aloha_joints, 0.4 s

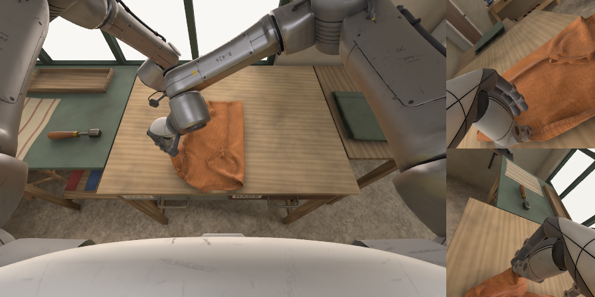R joints 95 18 -98 100 -123 37 -124, 443 180 913, 0 0 -100, 42 91 0, 0, tips 18 49 134, 23 58 136, 6 47 133, -12 51 131. L joints 101 30 -140 78 -156 -32 -113, 618 114 847, 0 0 -100, 0 100 0, 24, tips 15 -30 134, 25 -71 135, 7 -71 136, -11 -71 131. Torso joints 763. Base. Head 0 59. Camera 125 1 1446, 51 0 -86, 0 -100 0
[1.765, 0.525, -2.439, 1.356, -2.730, -0.554, -1.974, 0.23, 0.015, -0.030, 0.134, 0.025, -0.071, 0.135, 0.007, -0.071, 0.136, -0.011, -0.071, 0.131, 1.660, 0.319, -1.713, 1.746, -2.152, 0.646, -2.157, 0.00, 0.018, 0.049, 0.134, 0.023, 0.058, 0.136, 0.006, 0.047, 0.133, -0.012, 0.051, 0.131, 0.763, 0.000, 0.000, 0.000, 0.001, 1.028]

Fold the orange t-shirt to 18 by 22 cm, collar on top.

[1.824, 0.542, -2.454, 1.386, -2.718, -0.565, -1.939, 0.23, 0.015, -0.031, 0.134, 0.025, -0.071, 0.135, 0.007, -0.071, 0.136, -0.012, -0.071, 0.131, 1.660, 0.319, -1.713, 1.747, -2.153, 0.646, -2.156, 0.00, 0.021, 0.075, 0.121, 0.021, 0.037, 0.127, 0.006, 0.043, 0.131, -0.012, 0.051, 0.131, 0.763, 0.000, 0.000, 0.000, 0.001, 1.028]
